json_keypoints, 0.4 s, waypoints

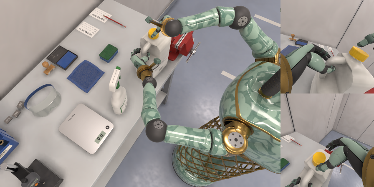R 515 -97 296, 50 3 -86, 7 -100 0, 64, tips 12 1 105, 18 77 106, 3 77 106. L 538 -23 204, 16 -91 -37, -98 -18 0, 30, tips 13 -19 105, 18 -60 105, 3 -61 105. Camera 218 461 969, 26 -36 -90, -83 -55 -2
{"right": {"points": [455.2, -101.5, 399.4, 512.4, -55.5, 295.6, 518.3, -139.2, 295.7], "thumb": [12.4, 0.8, 105.1], "index": [18.2, 77.5, 105.9], "middle": [3.1, 77.1, 105.5]}, "left": {"points": [518.1, 86.5, 248.9, 513.5, -27.5, 204.2, 562.3, -18.6, 204.0], "thumb": [12.9, -18.5, 104.6], "index": [17.9, -60.1, 105.4], "middle": [3.4, -61.5, 105.4]}}

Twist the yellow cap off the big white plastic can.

{"right": {"points": [455.1, -101.8, 399.5, 512.3, -55.9, 295.7, 518.2, -139.5, 295.8], "thumb": [12.4, 1.1, 105.1], "index": [18.2, 77.6, 105.9], "middle": [3.1, 76.9, 105.7]}, "left": {"points": [518.1, 86.5, 248.9, 526.3, -25.1, 204.2, 549.5, -20.9, 204.1], "thumb": [13.8, -39.2, 99.4], "index": [16.9, -43.2, 101.5], "middle": [3.3, -50.5, 103.1]}}
